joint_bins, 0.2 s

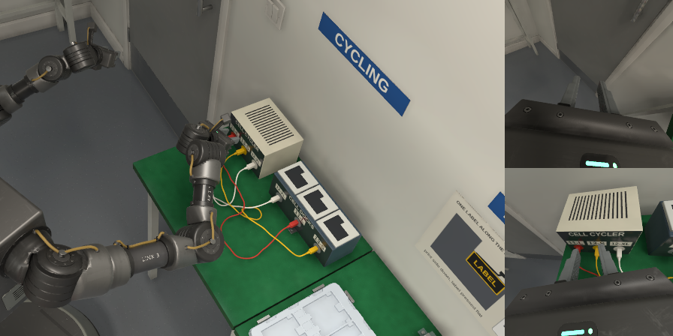R joints 61 23 -47 83 -47 -66 -85, 771 -206 148, 82 -7 -57, -9 -100 -1, 34. L joints 48 19 -27 88 -10 -79 -132, 769 283 170, 80 23 -55, 27 -96 0, 34. Torso joints 680. Base. Camera -216 -777 1486, 55 27 -79, 59 -80 14

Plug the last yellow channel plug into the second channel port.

124 127 146 137 108 128 127 78 128 128 127 128 128 128 128 78 128 128 128 128
